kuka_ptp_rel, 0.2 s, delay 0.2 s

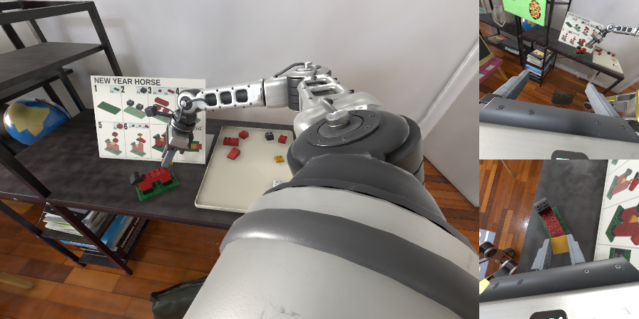R joints 61 73 -74 89 -79 50 -36, 499 -363 106, 37 37 -85, 70 -72 -1, 31. L joints -29 48 57 107 124 -88 122, 318 401 276, 53 -78 -34, -82 -57 4, 110. Torso joints 394. Base. Head -62 43. Camera 80 -73 523, 35 -65 -68, -88 -48 0

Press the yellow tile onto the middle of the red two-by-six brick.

R: PTP_REL {A1 -0.10, A2 -3.20, A3 0.13, A4 -3.27, A5 0.44, A6 1.30, A7 -4.50}
R: GRIP(0.0)
